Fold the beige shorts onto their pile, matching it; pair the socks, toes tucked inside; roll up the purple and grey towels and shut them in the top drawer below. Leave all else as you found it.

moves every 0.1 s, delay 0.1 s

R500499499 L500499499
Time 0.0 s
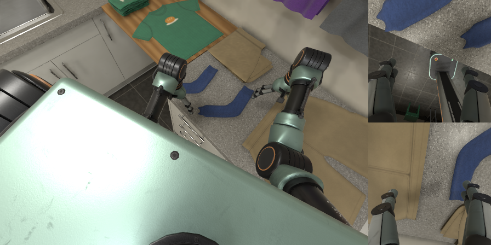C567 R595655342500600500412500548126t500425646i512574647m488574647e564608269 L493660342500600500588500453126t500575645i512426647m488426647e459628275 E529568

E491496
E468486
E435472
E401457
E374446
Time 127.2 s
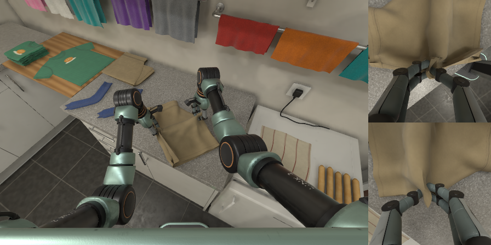C553 R519656380490599499456496590003t500482644i512501645m488502645e541599302 L469655358525596512538502407000t500508645i512494647m488495646e455622274 E500554

R501491498
L499497498
hold
hold
R501499499
R501498499500501501500 L500497499501500500500
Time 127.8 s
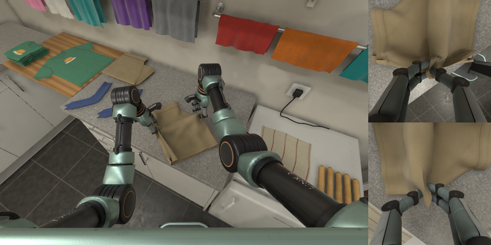C553 R519655380490599499458497590003t500482644i512501645m488502645e541599302 L469654358525596513539502408000t500508645i512494647m488495646e455622275 E500554

R503491498502502502500 L501491500503501499500
R506483496504503504500 L501484502505503499500
R508474494507505507500 L501476504508504499500
R510468494509506508500 L502469505511505498500
R510465494510507508500 L503466506513505498500
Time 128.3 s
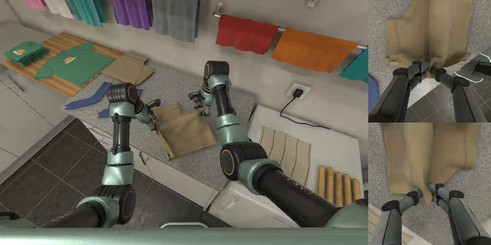C553 R522645379481598509465485592003t500482644i512501645m488502645e542606296 L470644360528593522534512407000t500508645i512494647m488495646e455622274 E500554

R509465494510507508500 L502467507513505499500
R509465495511507508500 L502466508513505499500
R509465495512508507500 L502466509513505499500
R508465496512508507500 L502466509513505499500
R506466496512507508500 L501467509514506500500
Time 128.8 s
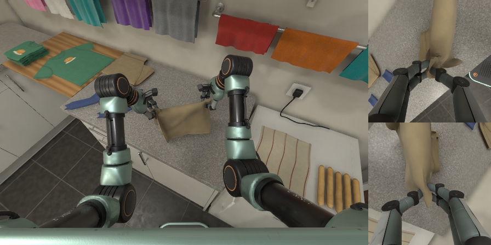C553 R526627378470590532481462590002t500482644i512501645m488502645e544613289 L471627366532586540526533409000t500508645i512494647m488495646e455621276 E500554

R506466496513506508500i500478487 L501466509515506501500
R506466496513506507500 L501466510515505501500
R507467497513506507500 L501466510515504502500
R506467498513506507500 L500467511516504502500
R506468498514506507500m500478487 L500467511516504502500
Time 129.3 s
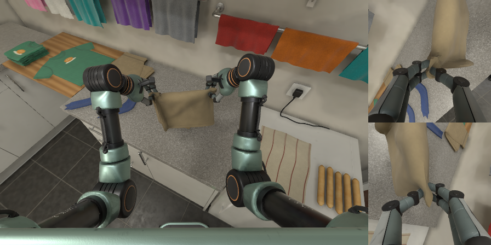C553 R529608377464574557499438579002t500483643i512502646m488502646e546617284 L471608373535571561516559421000t500508645i512494647m488495646e456620278 E500554

R505469498514506507500 L500468511515504503500
R504475498511505506500 L499474509512503503500
R503482498507503504500 L499482506509501502500
R502490499504502502500 L499491503505500501500
R501496499
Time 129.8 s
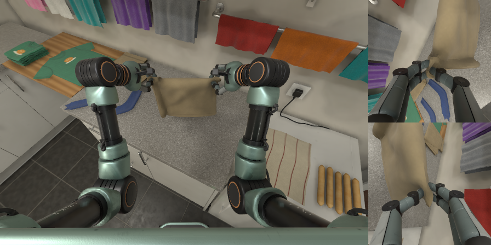C553 R530599377462562569509428569002t500483643i512502647m488503646e547619281 L471599377535562570511572431000t500508645i512494647m488495646e456619281 E500554

L499499499
hold
L499499498
hold
hold
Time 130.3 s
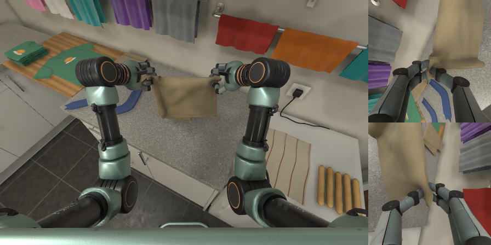C553 R530598377463562569509428569002t500483643i512502647m488503646e547619281 L471598377535562570511572431000t500508645i512494647m488495646e456619281 E500554

hold
hold
hold
hold
hold
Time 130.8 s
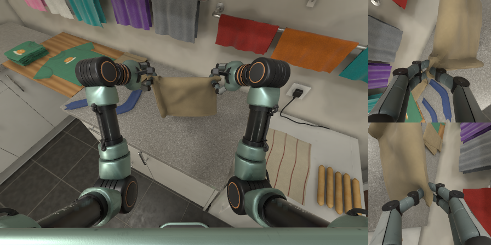C553 R530598377463562569509428569002t500483643i512502647m488503646e547619281 L471598377535562570511572431000t500508645i512494647m488495646e456619280 E500554

hold
hold
hold
hold
hold
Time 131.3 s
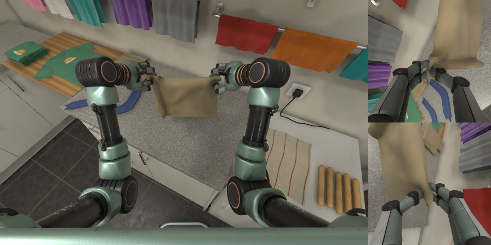C553 R530598377463562569509428569002t500483643i512502647m488503646e547619281 L471598377535562570511572431000t500508645i512494647m488495646e456619280 E500554

hold
hold
hold
hold
hold
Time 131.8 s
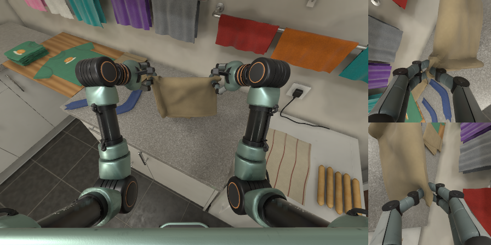C553 R530598377463562569509428569002t500483643i512502647m488503646e547619281 L471598377535562570511572431000t500508645i512494647m488495646e456619280 E500554

hold
hold
hold
hold
hold
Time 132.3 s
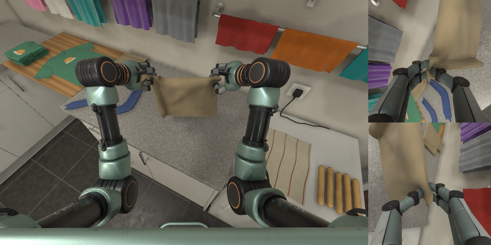C553 R530598377463562569509428569002t500483643i512502647m488503646e547619281 L471598377535562570511572431000t500508645i512494647m488495646e456619280 E500554

hold
hold
hold
hold
hold
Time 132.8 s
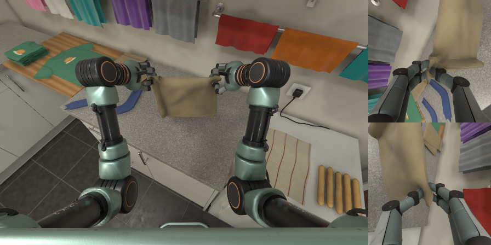C553 R530598377463562569509428569002t500483643i512502647m488503646e547619281 L471598377535562570511572431000t500508645i512494647m488495646e456619280 E500554

hold
hold
hold
hold
hold
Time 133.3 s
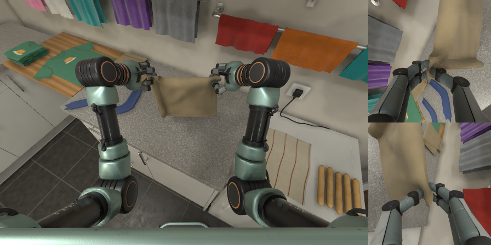C553 R530598377463562569509428569002t500483643i512502647m488503646e547619281 L471598377535562570511572431000t500508645i512494647m488495646e456619280 E500554

hold
hold
hold
B501502499
B502506498
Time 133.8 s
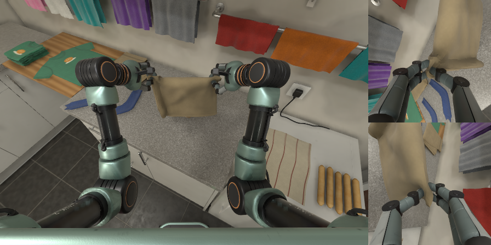C553 R530598377463562569509428569002t500483643i512502647m488503646e547619281 L471598377535562570511572431000t500508645i512494647m488495646e456619281 E500554

B504511496
L497500499500500500500 B506517494
B508522492
B510528490
B512533489
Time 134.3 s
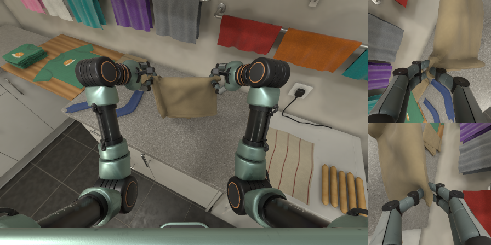C553 R530599378462562569509428569002t500483643i512502647m488503646e546619281 L471598378535562570511572431000t500508645i512494647m488495646e456619281 E500554

B513538487
B515542485
B517545484
B519551482
B520555481
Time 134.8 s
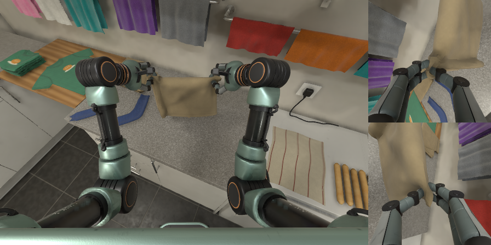C553 R530598378462562569509428569002t500483643i512502647m488503646e546619281 L471598378535562570511572431000t500508645i512494647m488495646e456619281 E500554

B521559479
B523562478
B524564478
B525566477
B526569475
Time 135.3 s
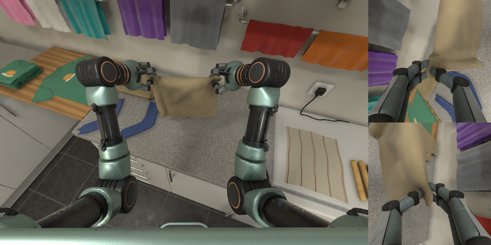C553 R530598378462562569509428569002t500483643i512502646m488503646e547619281 L471598378535562570511572431000t500508645i512494647m488495646e456619281 E500554

B526569475
B527572475
B526571475
B527572475
B527573474
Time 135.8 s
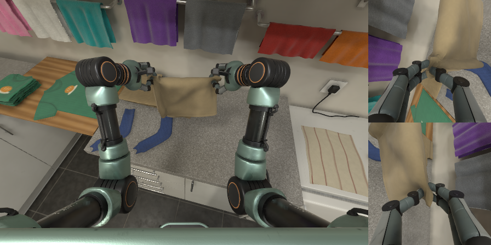C553 R530598377463562569509428569002t500483643i512502646m488503646e547619281 L472598378535562570511572431000t500508645i512494647m488495646e457619281 E500554

B527573474
B527572474
B526570475
B525567476
B525566477
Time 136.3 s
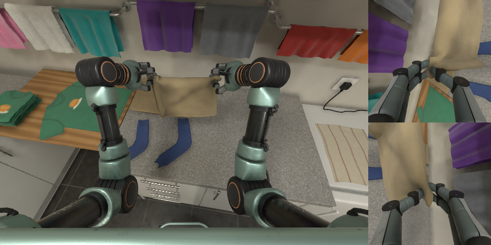C553 R530599377463562569509428569002t500483643i512502646m488503646e548619280 L472599377535562570511572431000t500508645i512494647m488495646e457619280 E500554

B524564477
B522561479
B521558480
B521555481
B519551482
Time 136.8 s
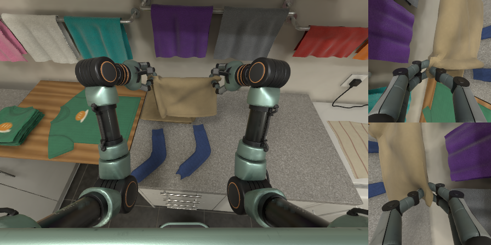C553 R530598377463562569509428569002t500483643i512502646m488502646e547619281 L472598377535562570511572431000t500508645i512494647m488495646e457619281 E500554

L500500499 B517546484
B515543485
B514537486
B511532488
B510528490
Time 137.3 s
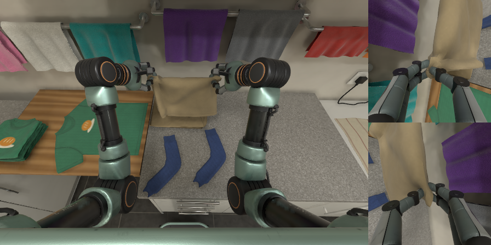C553 R530598377463562569509428569002t500483643i512502646m488502646e548619280 L472599377535562570511572431000t500508645i512494647m488495646e457619280 E500554

B508522492
B506517494
B504511496
B502506498
hold
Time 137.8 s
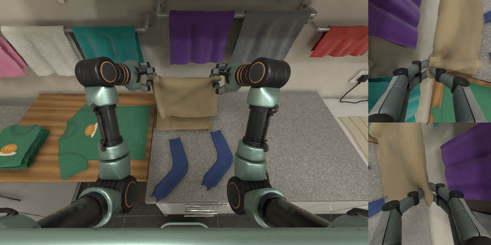C553 R530598377463562569509428569002t500483643i512502646m488502646e548619280 L472599377535562570511572431000t500508645i512494647m488495646e457619280 E500554

hold
hold
hold
hold
R499499499 L499499499500500500500
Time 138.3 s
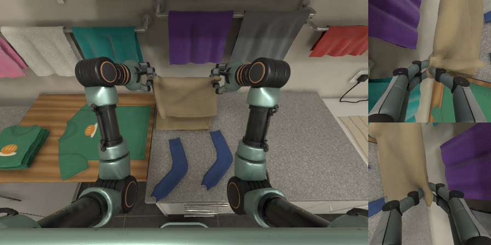C553 R530598377463562569509428569002t500483643i512502646m488502646e547619281 L471598377535562570511572431000t500508645i512494647m488495646e456619281 E500554

hold
hold
hold
hold
hold
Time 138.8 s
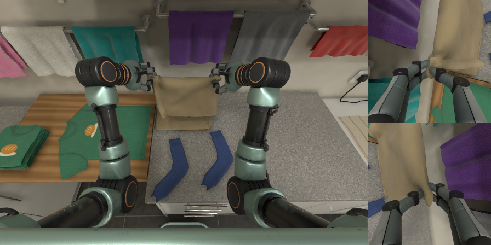C553 R530598377463562569509428569002t500483643i512502646m488502646e547619281 L472598377535562570511572431000t500508645i512494647m488495646e456619281 E500554

hold
hold
hold
hold
hold
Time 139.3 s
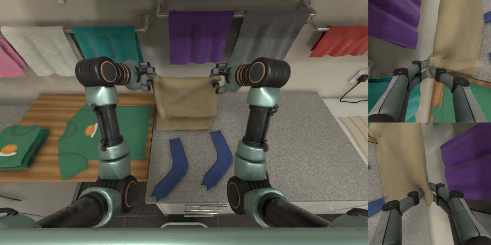C553 R530598377463562569509428569002t500483643i512502646m488502646e547619281 L472598377535562570511572431000t500508645i512494647m488495646e456619280 E500554

hold
hold
hold
hold
hold
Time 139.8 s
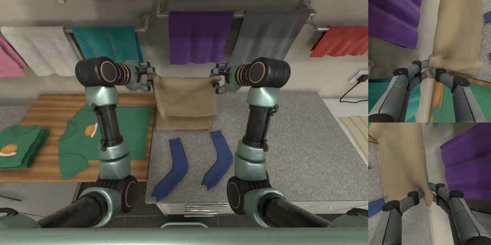C553 R530598377463562569509428569002t500483643i512502646m488502646e547619281 L472598377535562570511572431000t500508645i512494647m488495646e456619280 E500554

hold
hold
hold
hold
R499502503501499501500 L498502503502499500500
R498505509503499502500 L497505507504498501500
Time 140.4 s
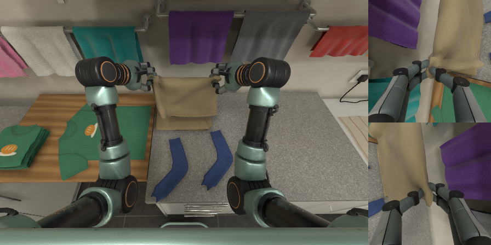C553 R530598377462561569509428569002t500483643i512502646m488502646e547619281 L472598378535562571511572432000t500508645i512494647m488495646e456619280 E500554

R498508515504499502500 L496508513505498501500
R497509518505499501500 L496509517506497501500
R497509521506500500500 L496509519507497501500
R497508522507501500500 L496508520508497501500
R497507521507501501500 L496507520508497502500
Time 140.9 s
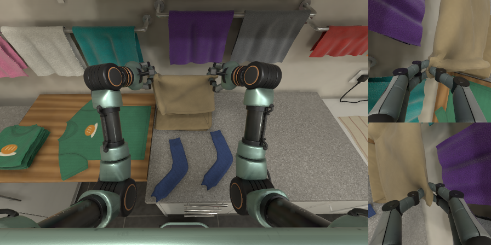C553 R528602387460555574510423562002t500483643i512502647m488503646e549619280 L470603386531554578513579440000t500508645i512494647m488495646e455620278 E500554

R497506521507502501500 L497506520507496502500
R499505522507503500500 L498505521507496501500
R500504522506503499500 L499504521507497501500
R500504523506503499500 L499504522506497502500
R499503523505503498500 L499503522505497502500
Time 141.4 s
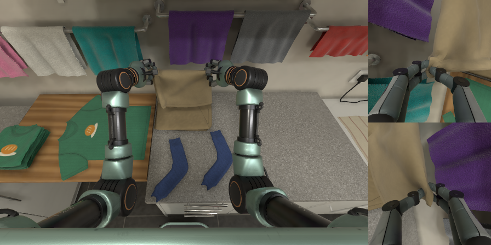C553 R527605399463546581513416553002t500483643i512502647m488503646e548618283 L469606398526545585513586451000t500508645i512494647m488495646e456619280 E500554

R500503523505503498500 L499502522505497502500
R500502523505504498500 L499501522505497502500
R500502523505504498500 L500501522504497502500
R500501522504504498500 L499501522504497502500
R500501523504503499500 L499501523504497502500
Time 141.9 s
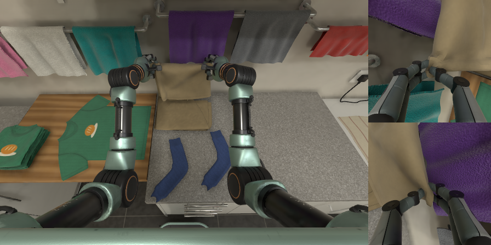C553 R527607413470539587513411544002t500483643i512502647m488503646e547614288 L469607412520539590513590458000t500508645i512494647m488495646e457615285 E500554

R500501523504503499500 L499501523504497502500
R500501523504503498500 L499501523504497503500
R500500523504504498500 L499500523504497503500
R500500522504503498500 L499499522504497502500
R500500521504503498500 L499499521504497502500
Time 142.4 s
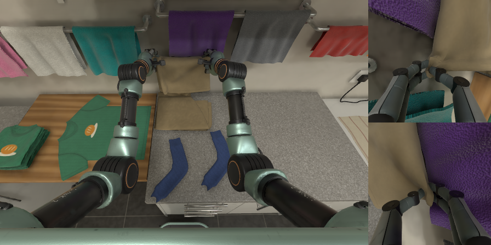C553 R526608424475534591514409538002t500483643i512502647m488503646e547608295 L468608423515534593511593464000t500508645i512494647m488495646e456609293 E500554

R501500517 L498499517
R501499512502502499500 L499499512502499501500
hold
R500498500 L498498500
hold
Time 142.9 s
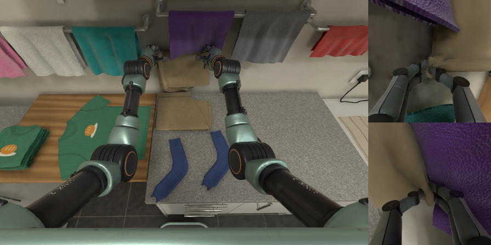C553 R526608431478531593514407535002t500484643i512502647m488503646e547604298 L468608430512531594511594468000t500508645i512494647m488495646e456606297 E500554

hold
L499499498
hold
hold
hold
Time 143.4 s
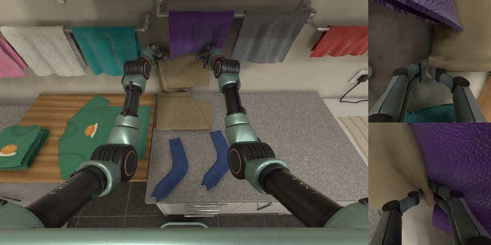C553 R526608432478531593514407535002t500484643i512502647m488503646e547604299 L468608431512531594511594468000t500508645i512494647m488495646e456606297 E500554

R501499498
hold
hold
hold
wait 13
R500504498 L498504498499499501500
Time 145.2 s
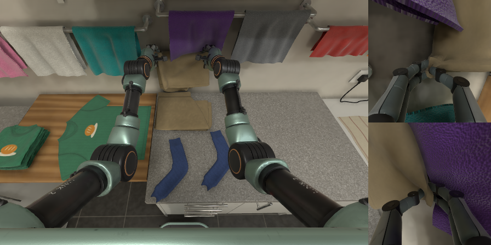C553 R526608432478531593514407534002t500484643i512502647m488503646e547604299 L468608431512531594511594468000t500508645i512494647m488495646e456606297 E500554

R499510498499500499500 L497510498498499501500
R498517496497500499500 L497517496497500501500
R498521495496500499500 L496521494497500500500
R499523491496500499500 L497523491496500500500
R500521488497500499500 L498521489496500500500
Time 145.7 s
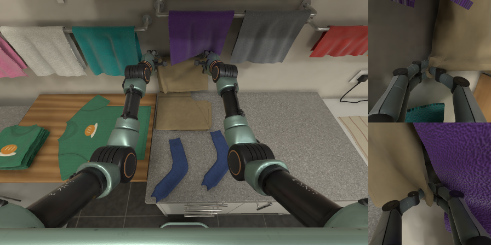C553 R525617430479535591513409539002t500484643i512502647m488503646e547606297 L468617429512536593510592463000t500508645i512494647m488495646e455607295 E500554

R501521485497499499500 L499521485497500500500
R501519484497499500500 L499520484497500500500
R501520483496499500500 L500520483497501500500
R501520483496499500500 L499519483496501500500
R501519483496499500500 L499519482496501500500
